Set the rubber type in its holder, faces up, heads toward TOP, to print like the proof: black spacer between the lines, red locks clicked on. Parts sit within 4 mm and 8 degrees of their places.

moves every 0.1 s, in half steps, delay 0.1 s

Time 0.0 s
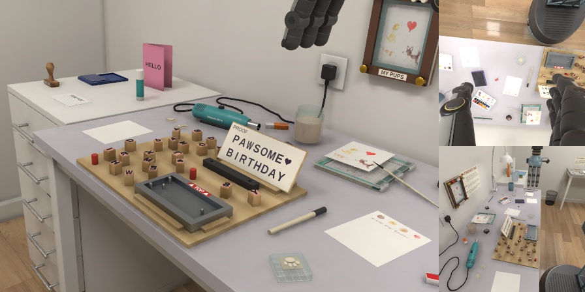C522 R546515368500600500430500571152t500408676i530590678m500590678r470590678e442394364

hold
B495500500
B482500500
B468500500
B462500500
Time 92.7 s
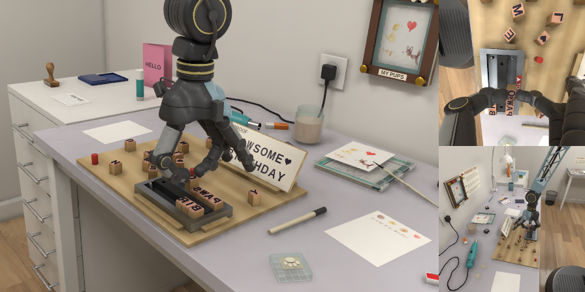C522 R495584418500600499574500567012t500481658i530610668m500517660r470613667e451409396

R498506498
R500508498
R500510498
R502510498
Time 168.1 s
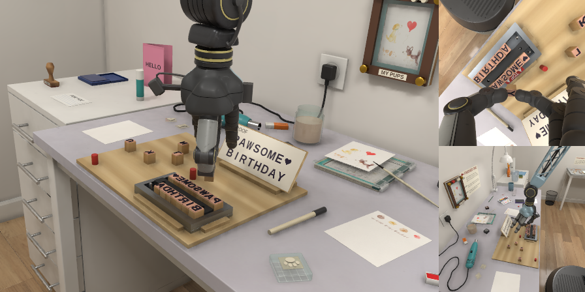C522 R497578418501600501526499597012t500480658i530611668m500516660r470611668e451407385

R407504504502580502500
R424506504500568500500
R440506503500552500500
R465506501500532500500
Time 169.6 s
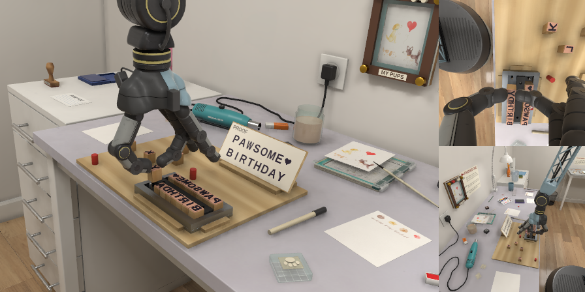C522 R478581420502600501574498567012t500480658i530611668m500516660r470611668e442403397

R500510500
R502510500
R500510500
R500508500
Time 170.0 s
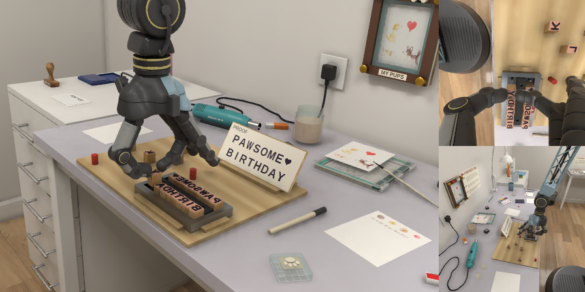C522 R478583420502600501574498567012t500480658i530611668m500516660r470611668e444404398

R500506500
R502504502
R504506503
R502508500
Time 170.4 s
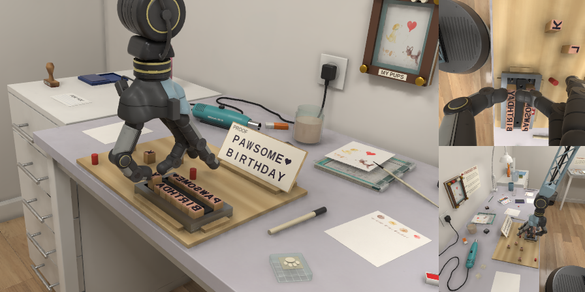C522 R479585420502600501574498567012t500480658i530611668m500516660r470611668e445405399

R500508498
R500510498
R500510498
R500508498
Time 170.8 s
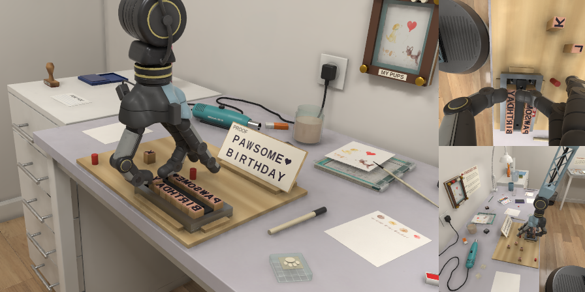C522 R479587420502600501574498567012t500480658i530611668m500516660r470611668e447407400

R500506498t500503498m500498499r500505496
hold
hold
Rt500502499
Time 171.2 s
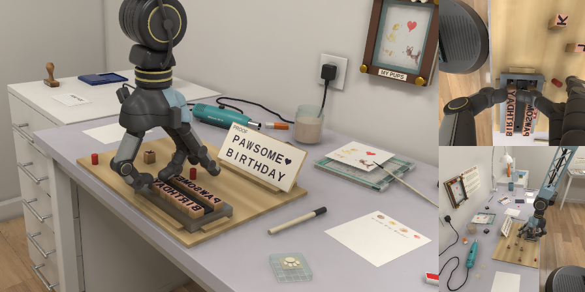C522 R479587419502600501574498567013t500481658i530611668m500516660r470611668e448407400

Rt500501500m500499500r500502498
Rt500499500m500501500r500501500
hold
Rr500502499
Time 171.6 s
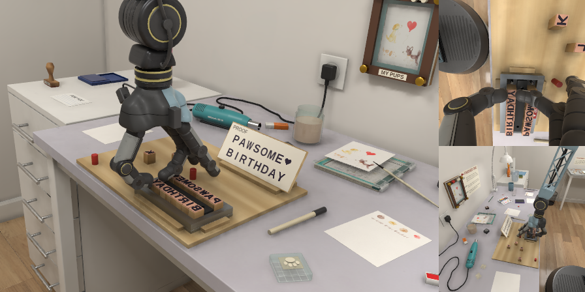C522 R479587419502600501574498567014t500480658i530611668m500517660r470611668e448407400

Rt500497500i500503498m500503500r500504497
Rt500498500i500507495r500507495
Ri500507494r500507495
Ri500506495r500507494
